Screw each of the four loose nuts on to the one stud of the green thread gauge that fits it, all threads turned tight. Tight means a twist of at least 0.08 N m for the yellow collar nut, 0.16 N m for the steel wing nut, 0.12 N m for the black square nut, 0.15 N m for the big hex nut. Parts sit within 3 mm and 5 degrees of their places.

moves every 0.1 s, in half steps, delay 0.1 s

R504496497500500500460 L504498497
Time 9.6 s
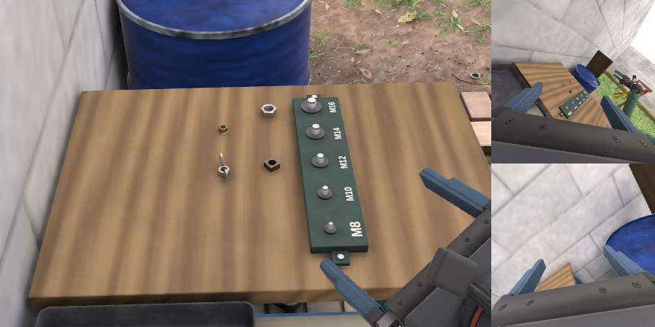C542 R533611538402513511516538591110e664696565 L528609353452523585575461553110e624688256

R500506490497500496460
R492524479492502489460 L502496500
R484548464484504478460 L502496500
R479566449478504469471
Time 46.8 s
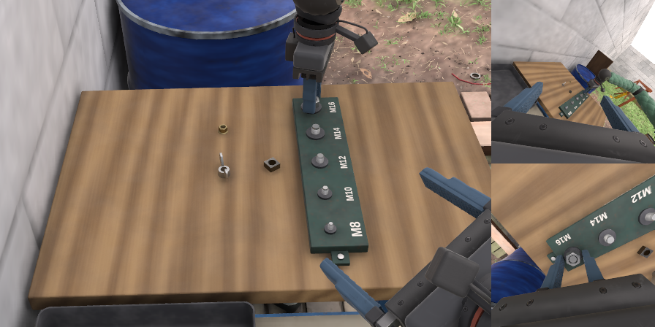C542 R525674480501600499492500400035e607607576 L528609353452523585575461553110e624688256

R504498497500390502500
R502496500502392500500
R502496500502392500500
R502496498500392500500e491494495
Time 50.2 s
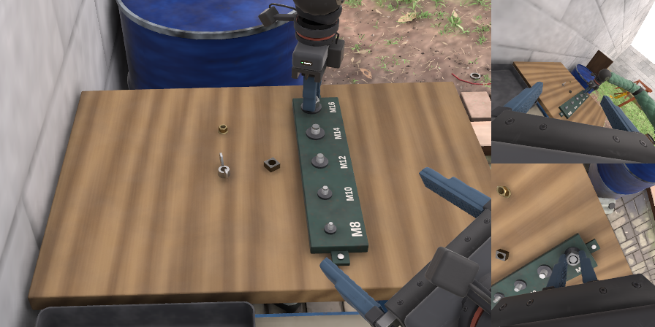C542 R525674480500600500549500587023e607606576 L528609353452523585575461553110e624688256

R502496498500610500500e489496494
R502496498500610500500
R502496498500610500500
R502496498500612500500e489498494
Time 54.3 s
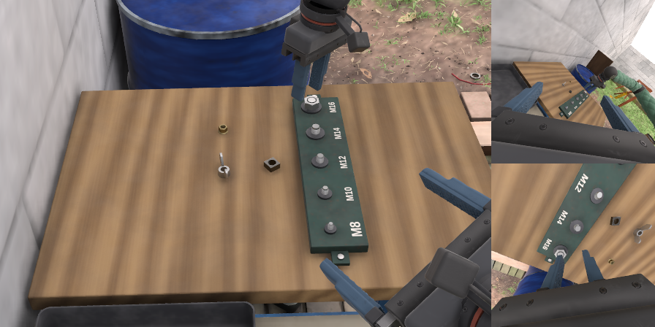C542 R521663472485599499451492413035e605603574 L528609353452523585575461553110e624688256

R490494477512422512500e482490489
R492494475514422512500
R491494473516422511500
R491496471519422513500
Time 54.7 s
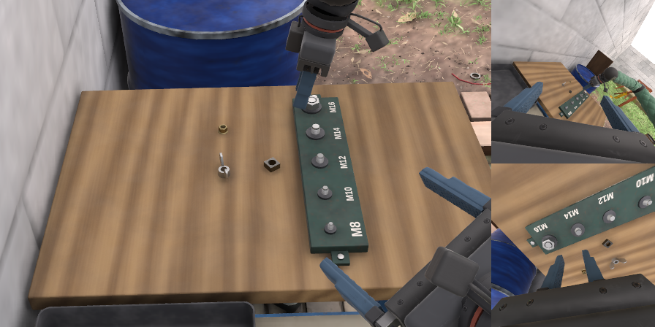C542 R518662467477597499509501400035e602602572 L528609353452523585575461553110e623688256

R489498473519424513500e475490482
R489498473521424513500e475490482
R491498471522422512500e475488482
R491500473524424512500e475492482
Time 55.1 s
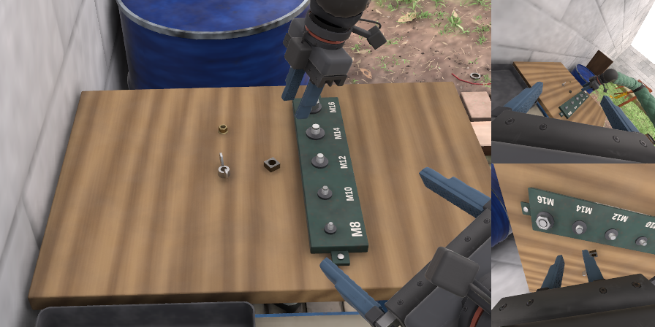C542 R516663462470595499554516418035e599600570 L528609353452523585575461553110e624688256

R489498473527422514500e475492482
R492500475527424514500e476492482
R491502473528422511500e474490480
R490506469534418506500e465486474
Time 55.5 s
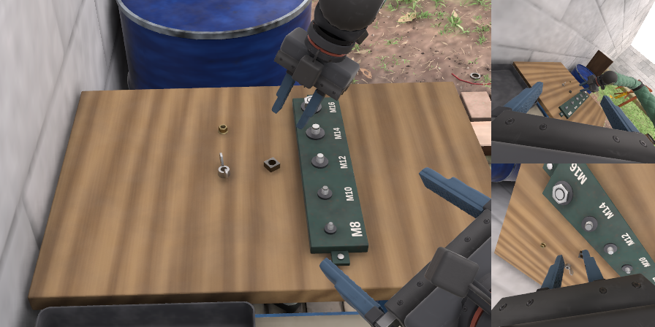C542 R513664456462593498587535466035e595598567 L528609353452523585575461553110e624688256

R490508467535414504500e460486467
R490510467537412504500e462486470
R491510471533420502500e467484473
R494508477529432501500
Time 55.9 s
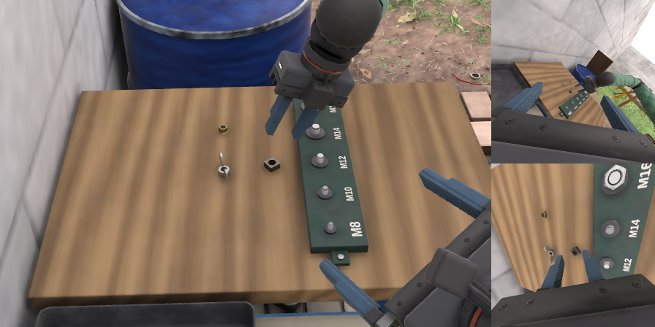C542 R511667450462592498587537533035e589595562 L528609353452523585575460553110e624688256

R497504484521450502500
R500502490513470502500
R503500493506486501500
R501498496502494500500
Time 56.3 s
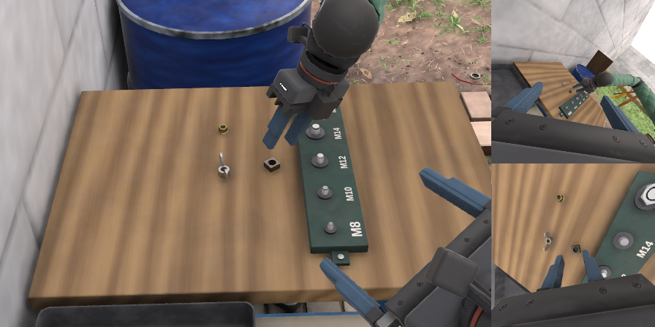C542 R510668447461592498574533558035e586594560 L528609353452523585575461553110e623688256

R502496498500498500500
hold
hold
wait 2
R500504500502500487500
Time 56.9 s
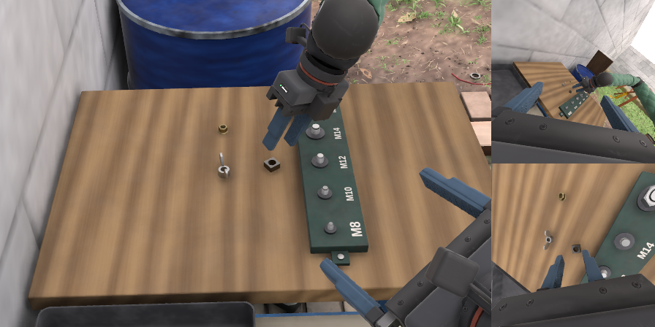C542 R510668447461592498574533559035e586594560 L528609353452523585575461553110e624688256

R496514499503500473500
R491522497503500459500e454488455
R492524499502500451500e448488448
R496522499501500461500
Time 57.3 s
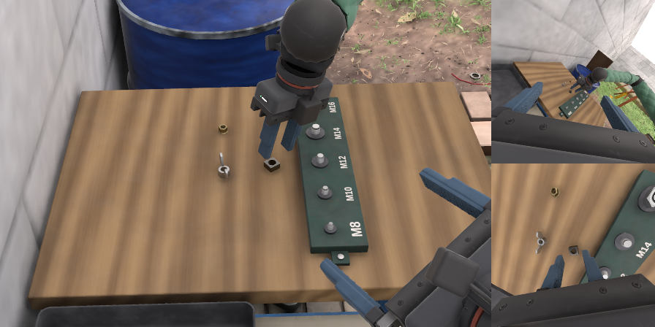C542 R508673447488599499580510559035e579592553 L528609353452523585575460553110e623688256

R500522498502500475500
R502524500502500487500
R502522500
R502512500500500500500
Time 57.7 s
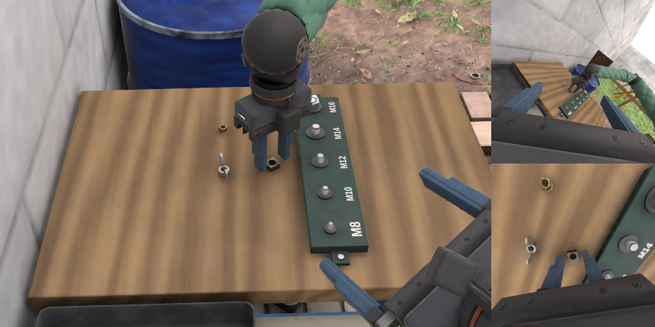C542 R508679447500600500580500559035e576593550 L528609353452523585575461553110e623688256

R502502500
hold
hold
R502496498500500500465
hold
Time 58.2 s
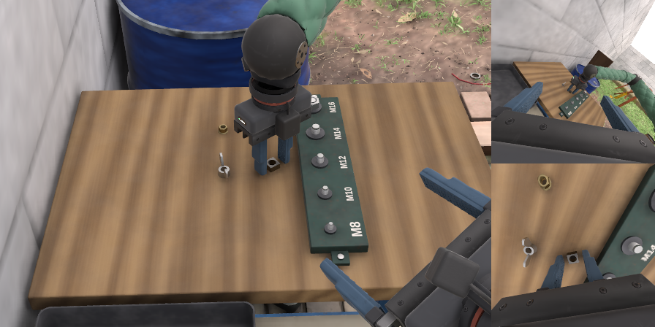C542 R508679447500600500580500559027e576594550 L528609353452523585575461553110e624688256

hold
hold
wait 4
R504476499500496500500
R504456499500486500500
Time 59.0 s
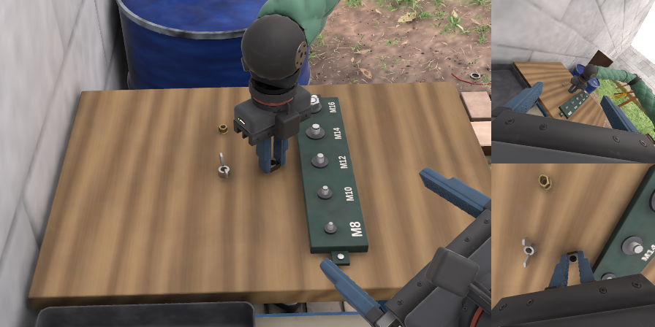C542 R508679447500600500580500560018e576593550 L528609353452523585575461553110e624688256

R510442498500456500500e499484494
R518438497500426500500e502484498
R530448495500408500500e504488501
R542464495500404500500e507498507
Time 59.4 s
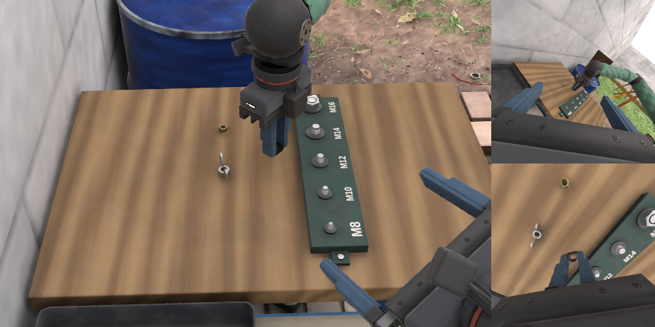C542 R510667447500600500551500586018e579590552 L528609353452523585575461553110e624688256

R552482493500404500500e508506509
R559496492500404500500e508510511
R554510493500414500500e503512506
R544516494500428500500e498514500
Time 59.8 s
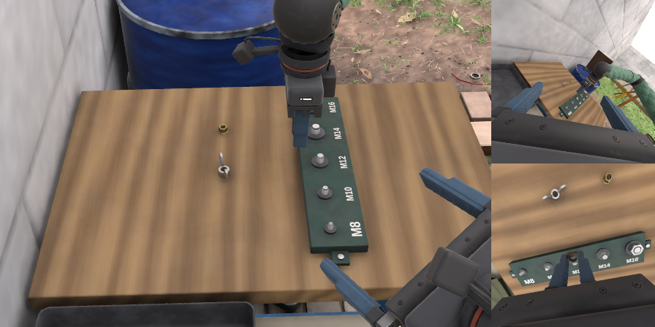C542 R521665446500600500482500598018e582592556 L528609353452523585575461553110e623688256

R530516497500450500500e495510497
R516512497500470500500e493508495
R510506498500482500500
hold
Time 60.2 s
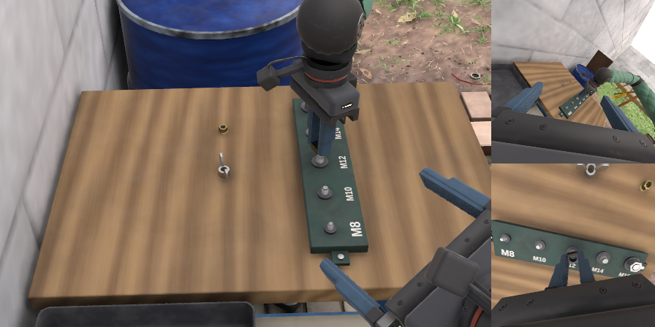C542 R526669445500600500451500587018e583593557 L528609353452523585575461553110e623688256

R504496499500498500500
hold
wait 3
R502498498
R502500498
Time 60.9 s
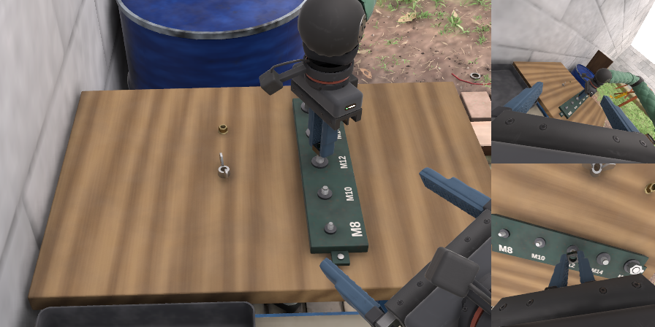C542 R526669445500600500449500586018e583593557 L528609353452523585575461553110e623688256

R502504498
R504504499
R504504499
R502506500
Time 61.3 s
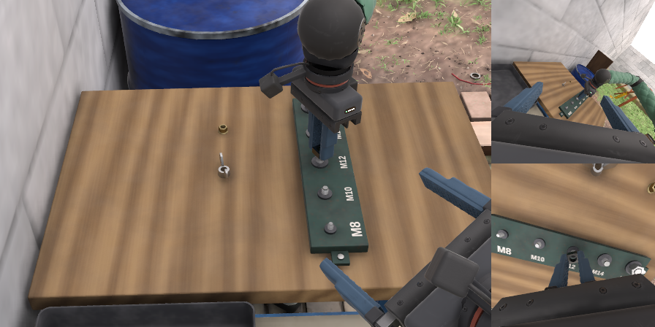C542 R526670445500600500449500586018e583594557 L528609353452523585575461553110e623688256

R502508498
R502506498
R502504500
hold
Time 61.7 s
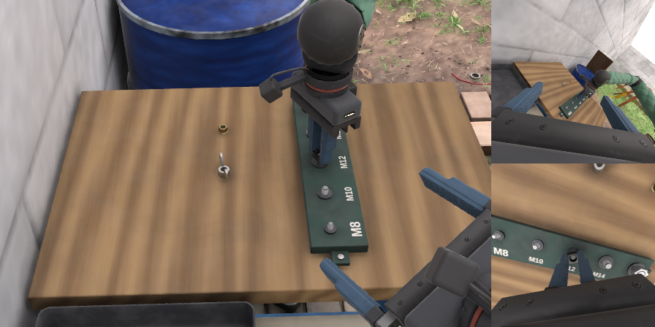C542 R526672445500600500449500586018e582595556 L528609353452523585575461553110e623688256

hold
R502498498500546500500
R502496498500592500500e490494490
R502496498500610500500
R502496498500612500500e490494490
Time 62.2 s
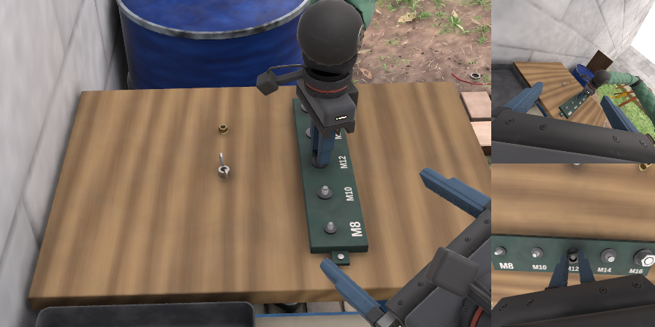C542 R526672445500600500500500600018e582594556 L528609353452523585575461553110e623688256

R502496498500612500500
R502496498500612500500e490496490
R502496498500610500500
R502496498500610500500e490496490
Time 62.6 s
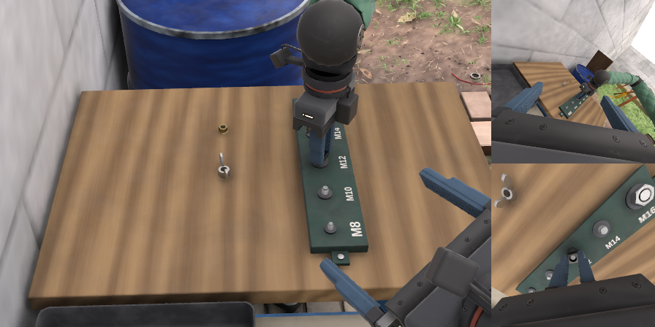C542 R526672445500600500567500574018e582593556 L528609353452523585575461553110e623688256

R502496498500610500500
R502496498500610500500e490496490
R502496498500614500500
R502496500500610500500e490496488
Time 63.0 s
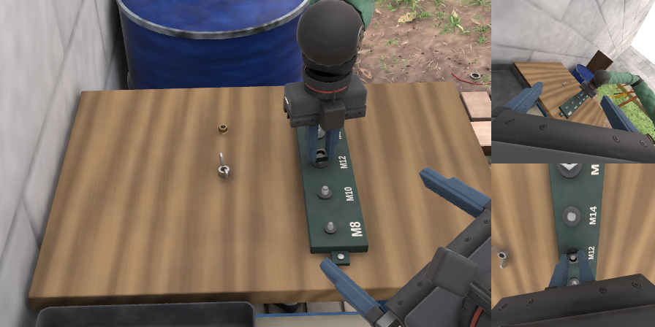C542 R526672445500600500600500502018e582593556 L528609353452523585575461553110e623688256

R502496500500612500500
R502496500500610500500e490496488
R502496500500612500500
R502496498500614500500e490496490
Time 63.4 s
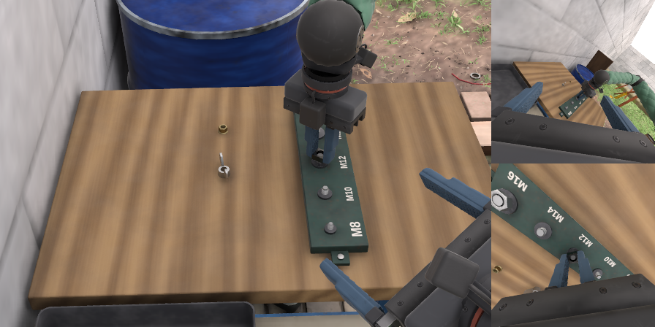C542 R526673445500600500569500427018e582592556 L528609353452523585575461553110e623688256

R502496498500610500500
R502496498500612500500e490494490
R502496500500612500500
R502496500500612500500e492494491
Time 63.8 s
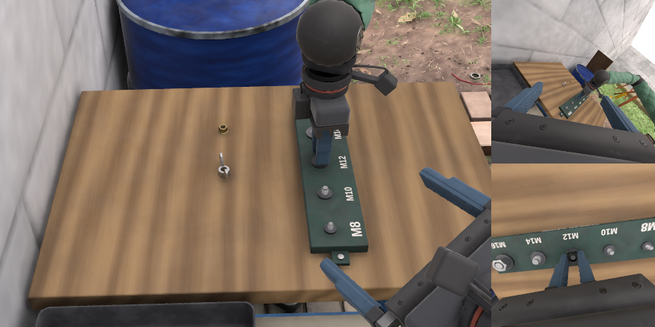C542 R526673445500600500492500400018e582591556 L528609353452523585575461553110e624688256

R502496500500610500500
R502496500500606500500e490494488
R502496498500582500500
R502496498500554500516
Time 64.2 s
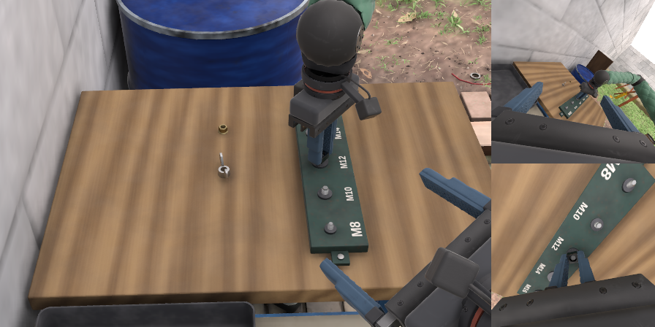C542 R526673445500600500421500439018e582590555 L528609353452523585575461553110e623688256

R502496498500526500500
hold
hold
R504498499500492500500
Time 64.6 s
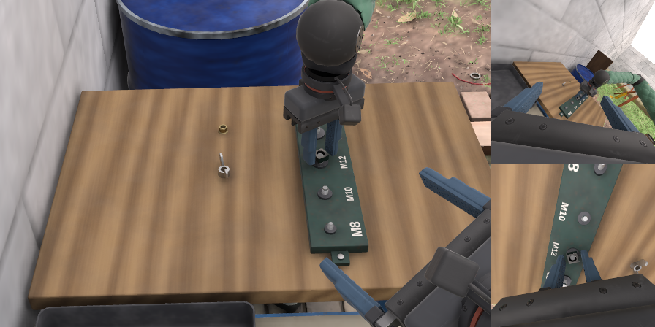C542 R526673445500600500414500449034e582590555 L528609353452523585575461553110e623688256

R504498499500454500500
R504498499500412500500e490502492
R502498500500392500500
R502496498500388500500e491502494
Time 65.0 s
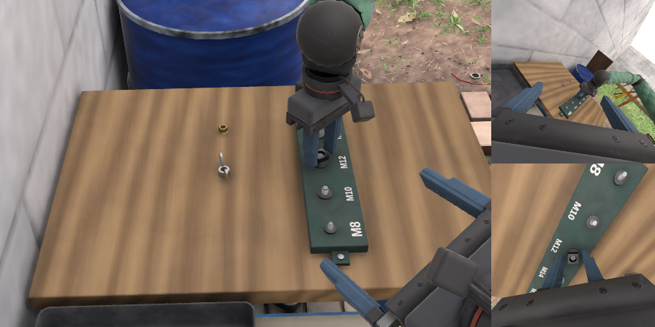C542 R526673445500600500453500412034e582590555 L528609353452523585575461553110e623688256

R504498497500388500500
R502496498500386502500e490502492
R502496500500390500500
R502494500500390500500e490504492
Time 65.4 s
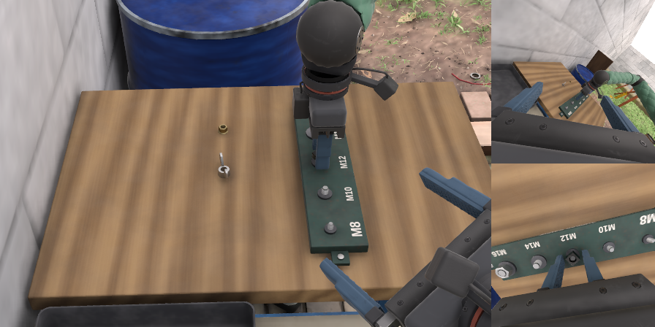C542 R526673445500600500523500403034e582591556 L528609353452523585575461553110e623688256

R502496500500390500500
R504498499500390500500e490504492
R504498499500390500500
R502496498500386502500e490502492
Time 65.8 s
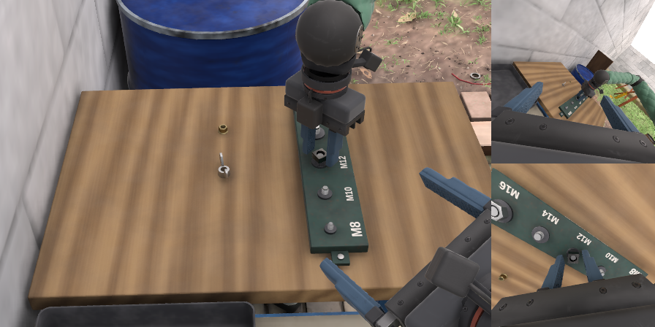C542 R526673445501600500592499461034e582592556 L528609353452523585575461553110e623688256

R502496500500388502500
R502496500500388500500e490502492
R502498500502390500500
R502496498500390502500e490502492
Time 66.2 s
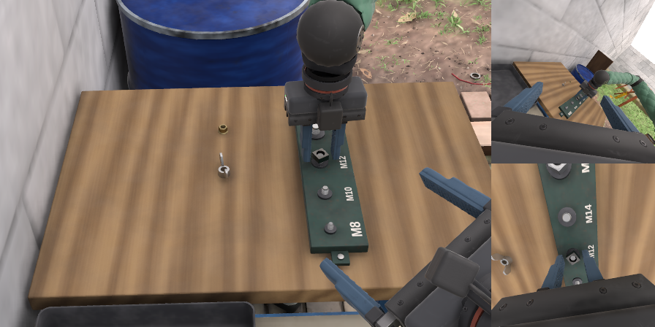C542 R526673445500600500591500542034e582593556 L528609353452523585575461553110e623688256

R504496497500390500500
R502496500500388500500e490504492
R502498500500390500500
R502496500500392500500e490506492
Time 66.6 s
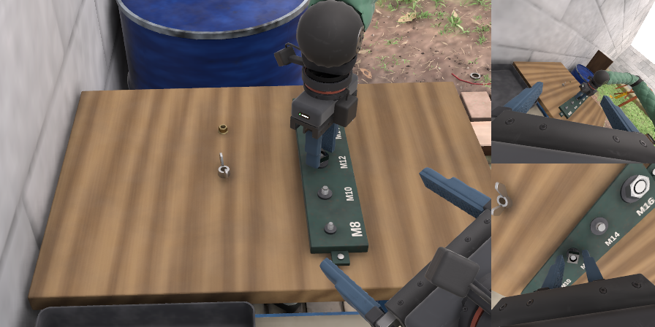C542 R526673445500600500541500591034e582594556 L528609353452523585575461553110e623688256

R504496499500388500500
R502496498500392500500e490502492
R502498498500418500500
R502496498500446500500
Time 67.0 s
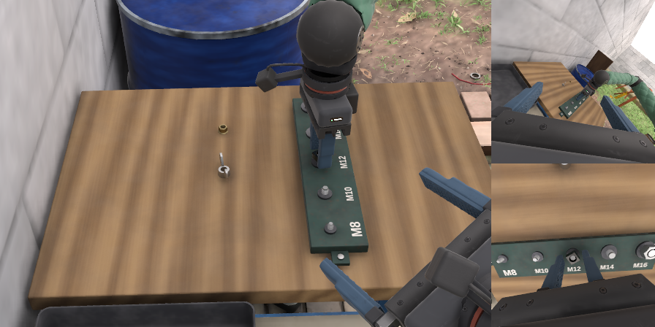C542 R526673445500600500459500591034e582594556 L528609353452523585575461553110e623688256

R504498499500474500500
hold
hold
R502496498500500500466
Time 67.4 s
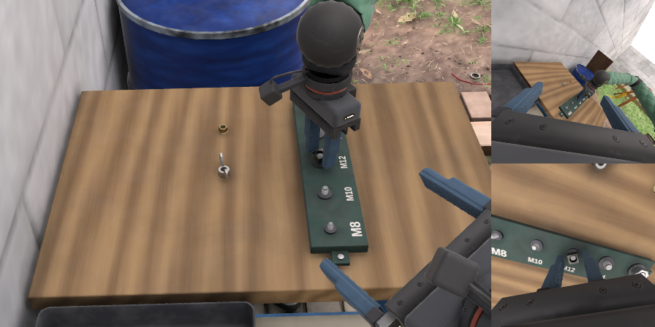C542 R526673445500600500448500586034e582595556 L528609353452523585575461553110e623688256

hold
hold
R502496500
hold
hold
